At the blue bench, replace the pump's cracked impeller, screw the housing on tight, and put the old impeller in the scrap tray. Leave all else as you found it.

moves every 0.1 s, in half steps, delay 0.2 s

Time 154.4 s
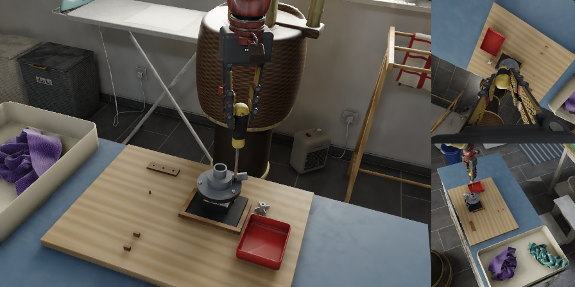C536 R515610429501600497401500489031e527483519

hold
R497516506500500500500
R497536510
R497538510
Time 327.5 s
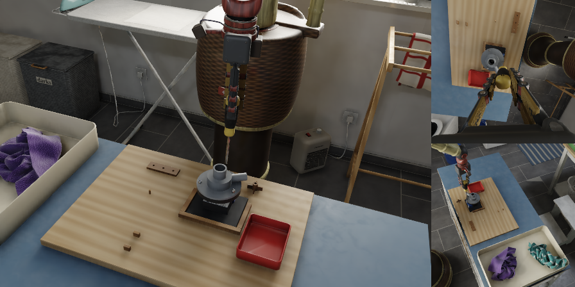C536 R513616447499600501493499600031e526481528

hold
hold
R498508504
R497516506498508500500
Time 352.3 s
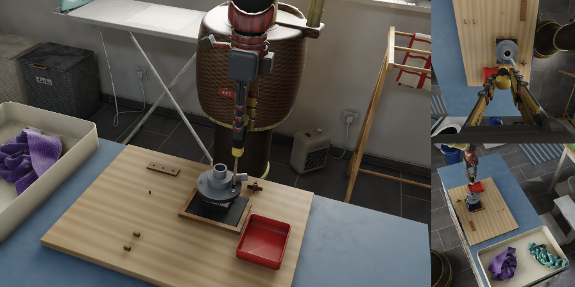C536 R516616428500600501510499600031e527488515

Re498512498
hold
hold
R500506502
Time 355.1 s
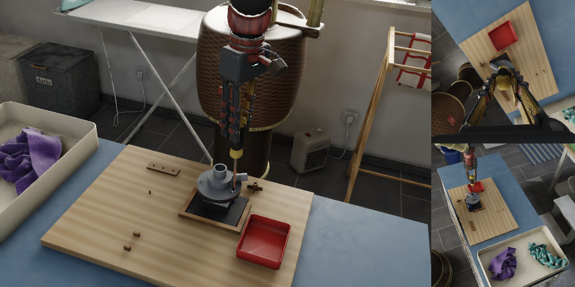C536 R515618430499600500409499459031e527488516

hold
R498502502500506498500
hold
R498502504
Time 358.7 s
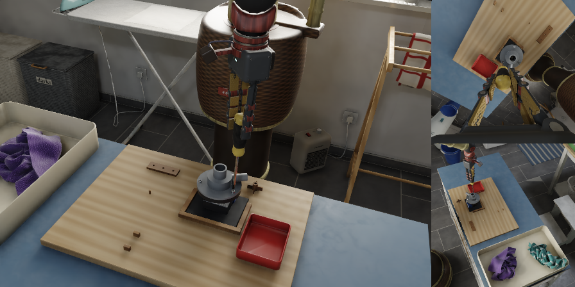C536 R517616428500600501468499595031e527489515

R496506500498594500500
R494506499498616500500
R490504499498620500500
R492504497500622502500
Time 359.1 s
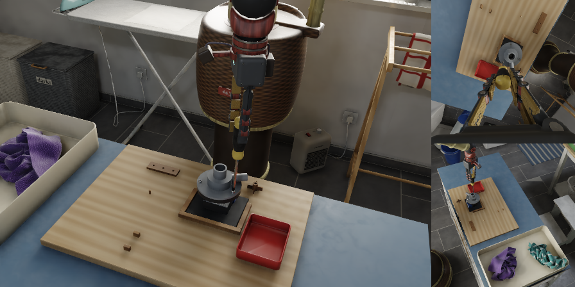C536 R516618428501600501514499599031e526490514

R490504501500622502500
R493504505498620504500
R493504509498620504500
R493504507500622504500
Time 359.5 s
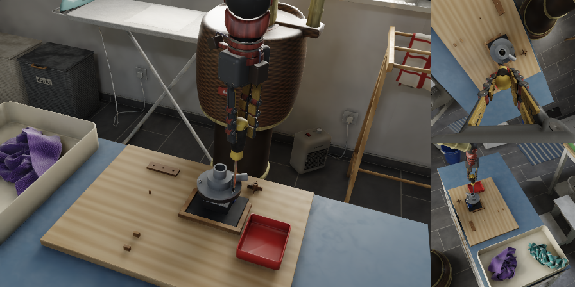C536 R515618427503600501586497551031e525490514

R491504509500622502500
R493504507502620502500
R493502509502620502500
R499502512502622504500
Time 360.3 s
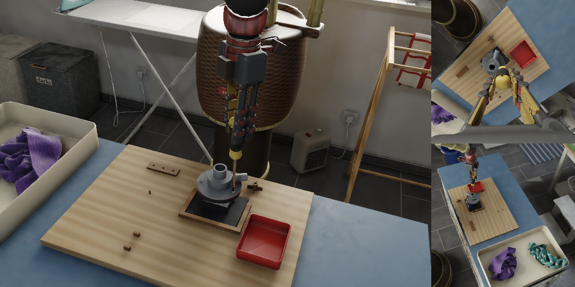C536 R514618428500600498520498402031e526489516

R503502508502622500500
R503502510500620498500
R503502508500620498500
R505502507500620500500
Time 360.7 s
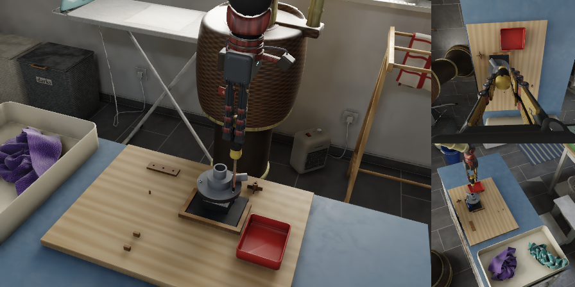C536 R515618429499600499435499424031e527489516

R504502504500612500500
R502502502500572500500
hold
hold
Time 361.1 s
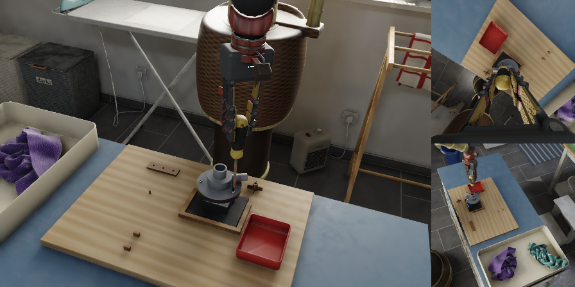C536 R515618429499600500401499488031e527489515

hold
R498492504
R498484502500492500500
R496482502500452500500
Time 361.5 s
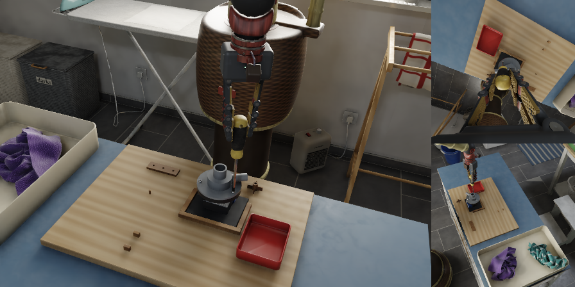C536 R515618429499600501401499489031e527489515

R496488504500406500500
R495494506500384500500
R496494504500382500500
R494496499500382498500
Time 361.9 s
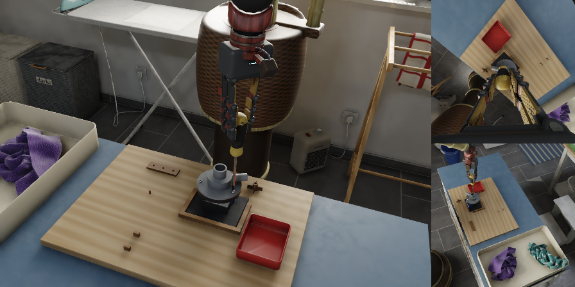C536 R515616429499600500423499436031e527488516

R494496497500380498500
R498498500500380500500
R500496498500380500500
R502494500500380500500
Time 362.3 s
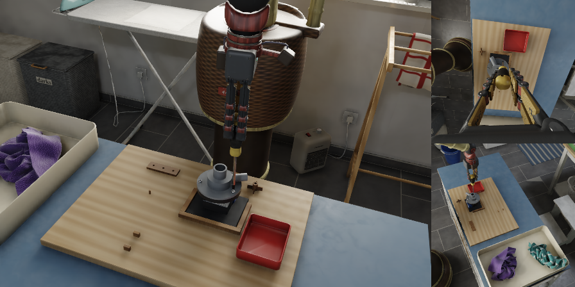C536 R514616428500600499501499400031e526488516

R502494500500382500500
R502496500500382500500
R504496500500380500500
R504496502500380500500
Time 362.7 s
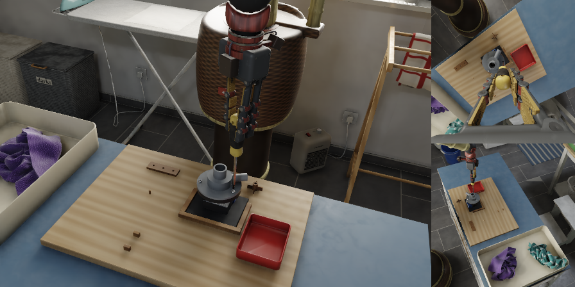C536 R515616428500600500579500438031e526488515

R504496502500380500500
R504496504500380500500
R504496504500380500500
R503496506500380500500
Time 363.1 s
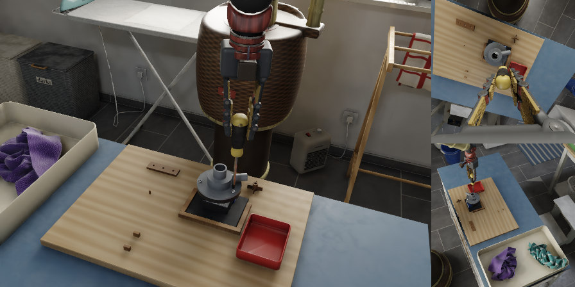C536 R516616427500600500597500523031e527489515

R501496506500380500500
R501496506500380500500
R501496506500380500500
R499496508500380500500
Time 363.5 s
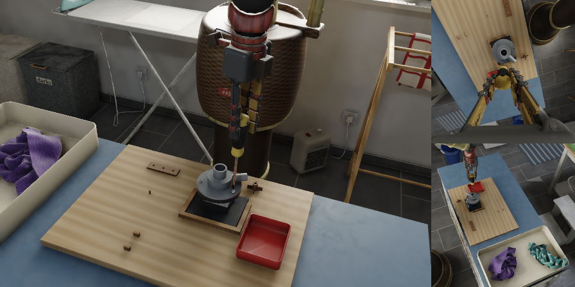C536 R516616428500600501531499595031e527488515

R499496508500390500500
R499496506500432500500
R500496504500474500500
hold
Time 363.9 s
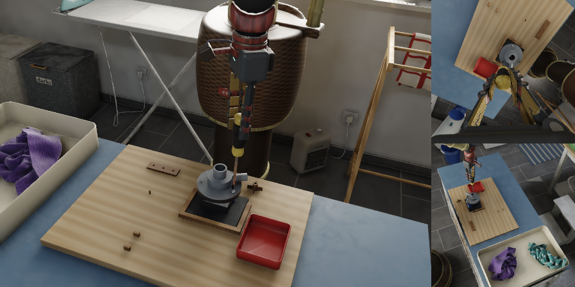C536 R516616429500600501470499595031e527488515

R498496502
hold
hold
R500506504
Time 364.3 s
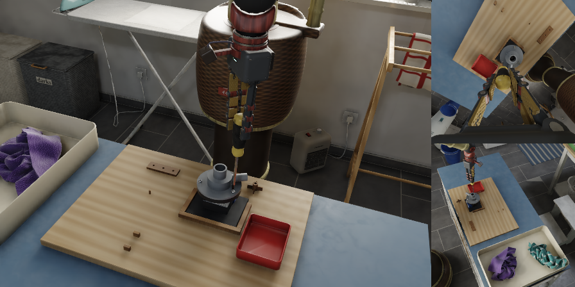C536 R516616428500600501468499595031e527488515

R502516502500508500500
R500514500500550500500
R498506500498594500500
R494506497498616500500
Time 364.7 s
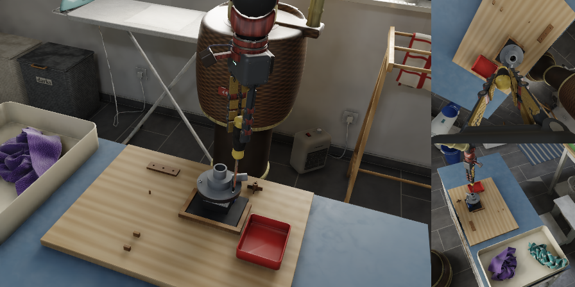C536 R517618428500600502483498598031e527490514

R490504499498620500500
R488504501498620500500
R490504503498620502500
R492504503500620504500
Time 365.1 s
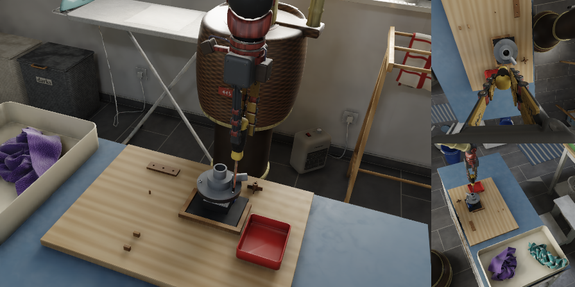C536 R515618427502600501564498577031e526490513

R493504505500622504500
R493504507500622504500
R493504509500620504500
R491504511500620502500
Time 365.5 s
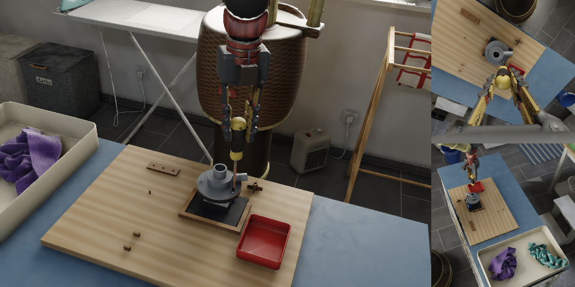C536 R515618427502600500600498497031e525490514

R493504513500620502500
R495504512502620502500
R499504512502622502500
R501502512502622502500
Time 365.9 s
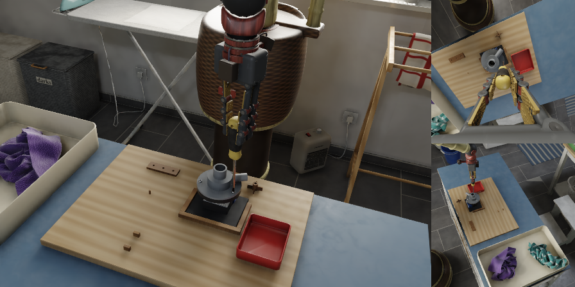C536 R514618428501600498560498420031e525489515

R503502512502620502500
R503502510502620500500
R503502508502620500500
R501502506502620498500
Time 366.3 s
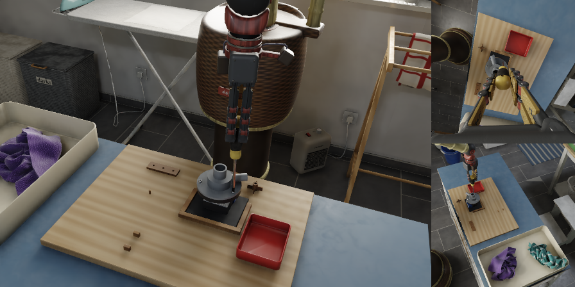C536 R514618429499600498464498407031e526488516

R504502504502620498500
R505502507500622500500
R504502504500614500500
R502502502500570500500
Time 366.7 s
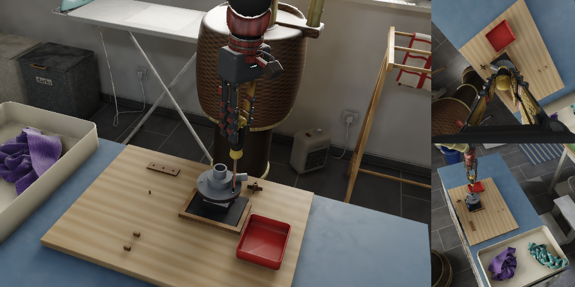C536 R515618429499600500409499459031e527489515

R500502502500526500500
hold
hold
R497492506
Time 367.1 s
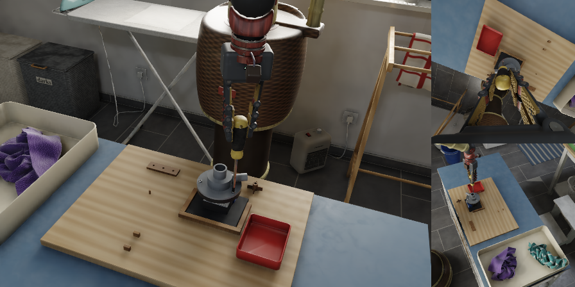C536 R515618429499600501400499490031e527489515

R495484506498490500500
R495482506498450500500
R496488504500406500500
R496494504500384500500
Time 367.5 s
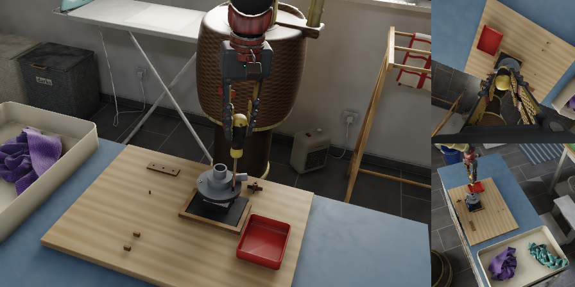C536 R515617429499600500403499474031e527488516

R496496500500382500500
R496496500500382500500
R498496496502380500500
R498496500500380500500
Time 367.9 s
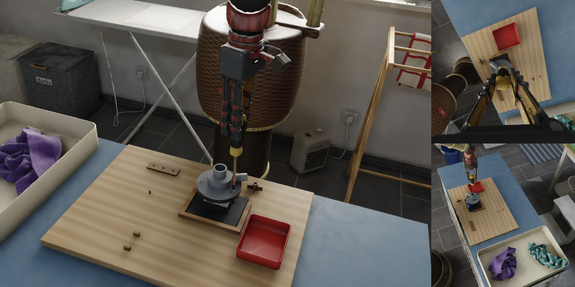C536 R514616429499600500468499405031e526488516

R500496500500380500500
R502494500500380500500
R502494500500380500500
R502496500500382500500
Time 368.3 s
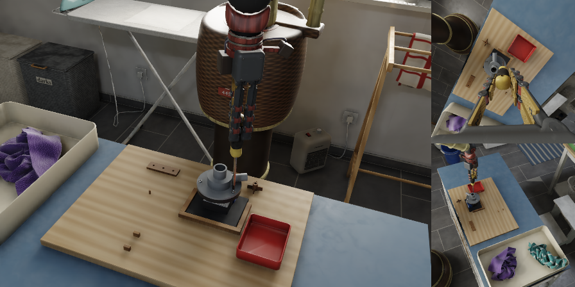C536 R514616428500600500545500411031e526488515

R502498500500382500500
R502496500500380500500
R504496502500380500500
R504496504500380500500
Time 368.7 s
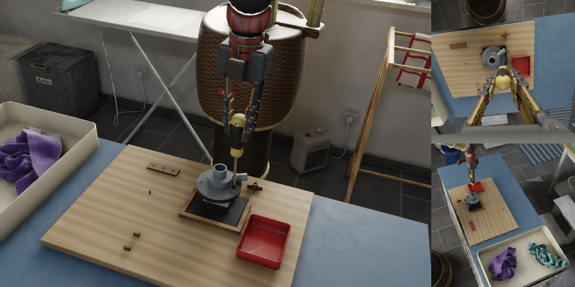C536 R515616427500600500598500479031e526488515

R504496504500380500500
R504496504500380500500
R501496506500380500500
R501496506500380500500
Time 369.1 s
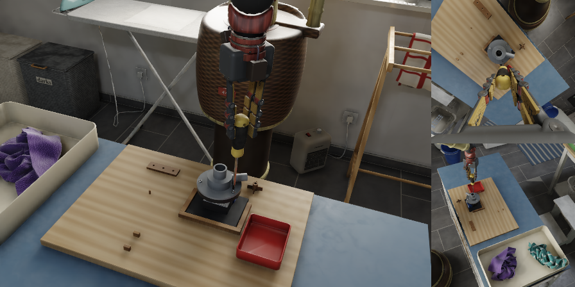C536 R516616427500600500577500563031e527488515

R501496506500380500500
R499496508500380500500
R499496508500390500500
R499494506500432500500
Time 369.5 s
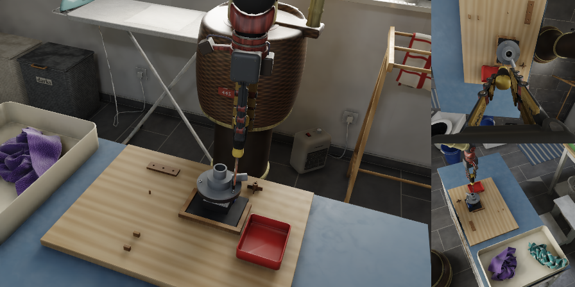C536 R516617428500600501488499599031e527488515

R500496504500474500500
hold
hold
R498506502
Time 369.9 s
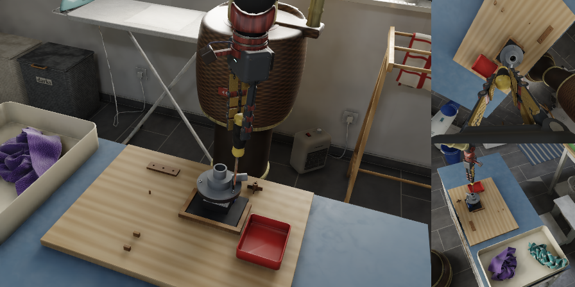C536 R516617428500600501467499595031e527488515

R498516502500508500500
R500512500500546500500
R498504500498588500500
R494504499498606500500
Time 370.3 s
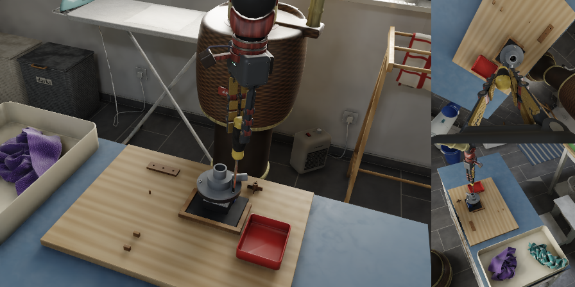C536 R516618428500600501481499598031e527489514

R492504499498610500500
R494504501498612502500
R492504499500612502500
R490504501500612502500
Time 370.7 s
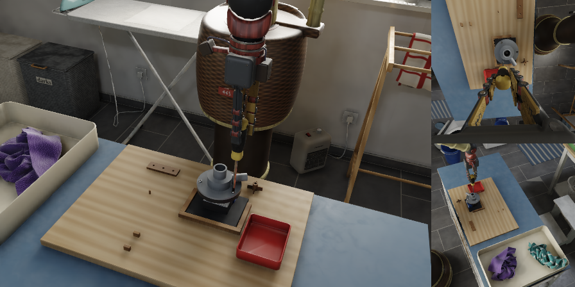C536 R516618427501600501558499581031e526490513

R489504507498612502500
R493504509498612504500
R493504509500612504500
R495504508502612504500
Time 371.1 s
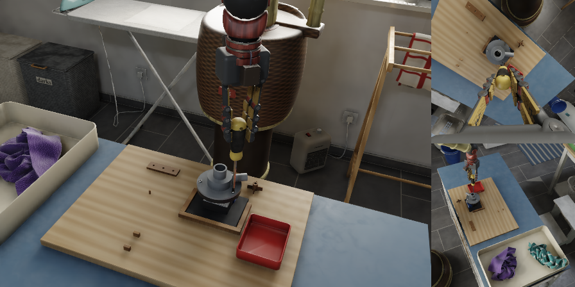C536 R515618427502600500599498512031e525489514

R493504509502612502500
R495504510502612502500
R495504512502612502500
R497504512502612502500
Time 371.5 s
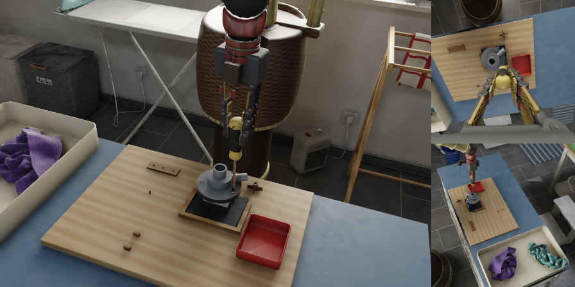C536 R514618428501600499569498428031e525489514

R499504512502614502500
R501504510502614502500
R503504508502606502500
R499504506502568500500
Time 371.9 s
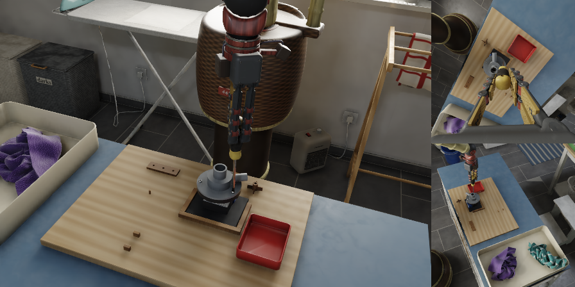C536 R514618429500600499504499400031e526488515

R500504504502528500500
hold
R497504506500506500500
hold
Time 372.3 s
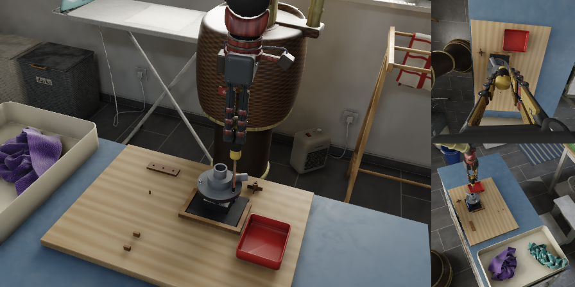C536 R514618429499600500476500403031e526489515

R497504506500512500500
R499504506500554500500
R499504508500592500500
R501504506500570502500
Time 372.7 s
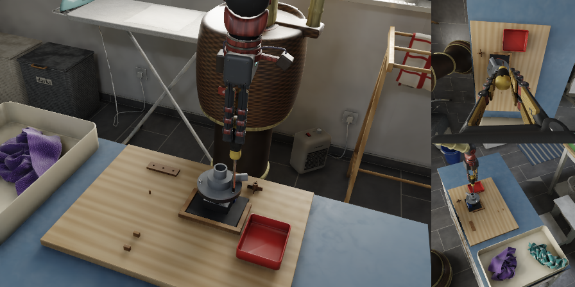C536 R514618429500600500461500408031e526489515

R502504504500530502500
hold
hold
R497504506498504500500
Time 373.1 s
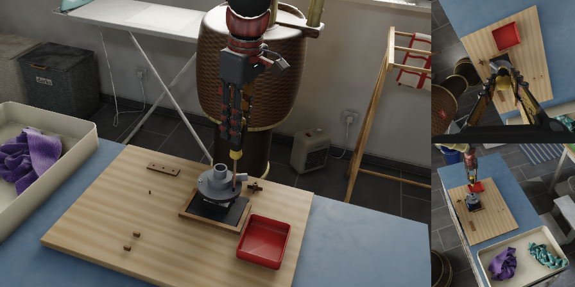C536 R514618429499600500437500422031e526489514

R497504506498500500500
R498500504500496500500
R496494502500490500500
R494482501500482500500
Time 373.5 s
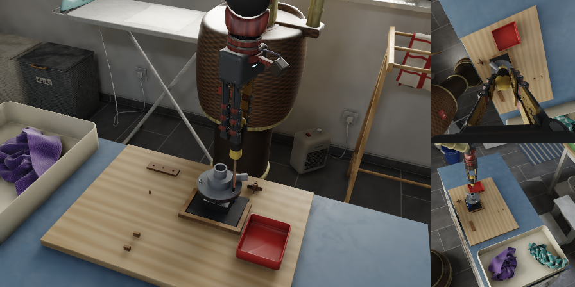C536 R514618429500600500438500422031e526489515

R496470504498472502500
R490466499498440502500
R485472492500410500500
R482478484502396500500
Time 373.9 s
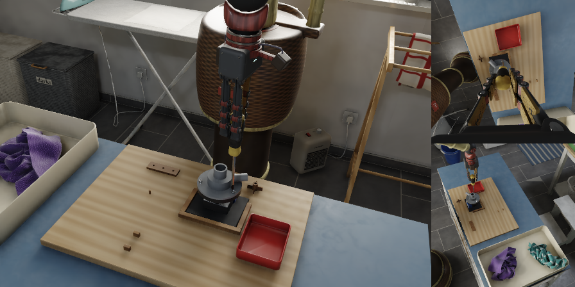C536 R513614428499600499470499405031e526487517

R481484486502392500500
R481490490500390500500
R480492498498390500500
R482494500498390500500
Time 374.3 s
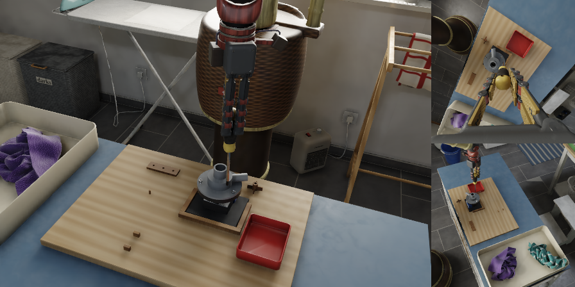C536 R509612425500600500539500408031e524488515

R482494500500390500500
R482496502500390500500
R482498502500392500500
R483498506500392500500
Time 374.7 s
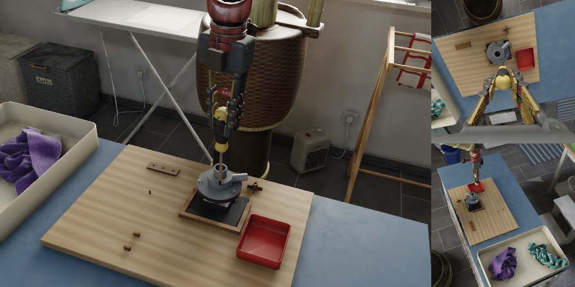C536 R505611425500600500597500476031e522488514

R487496511500390502500
R486496515500390502500
R484496516500390500500
R484496518500390500500
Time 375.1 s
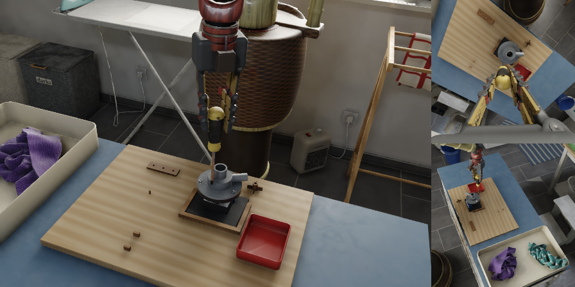C536 R502611426500600500584500554031e521488515

R484496520500390500500
R488496523500390500500
R490496523500390500500
R488496523500390500500
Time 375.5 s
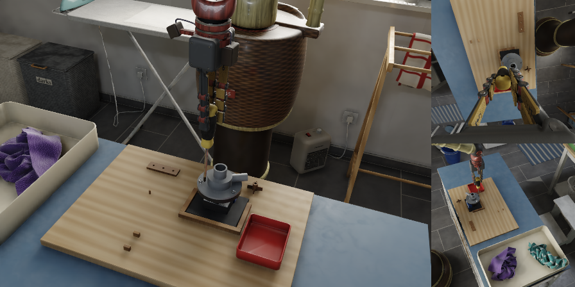C536 R499611430500600500527500596031e520487517

R487494525500390500500
R489494527500392500500
R491496527500394500500
R496496520502408500500
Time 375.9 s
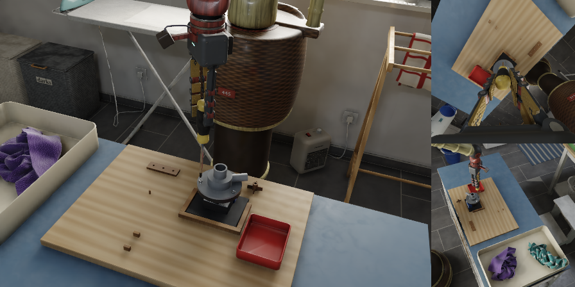C536 R497611434500600500448500585031e519485520

R497496514502428500500
R497496510500460500500
hold
R500496504500498500500
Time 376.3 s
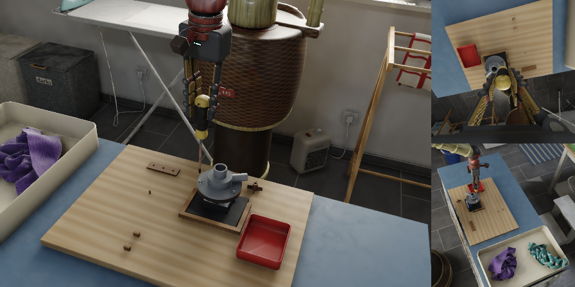C536 R496611437500600501412499547031e519484522

Re498516498
hold
hold
R500512504
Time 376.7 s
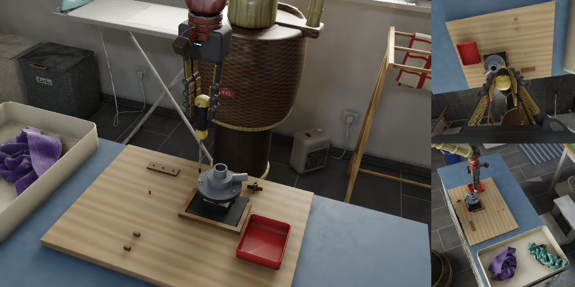C536 R496611437500600501411499546031e519484522

R501528506498500500500
R501534506
R502524502500508500500
R502512502500550500500
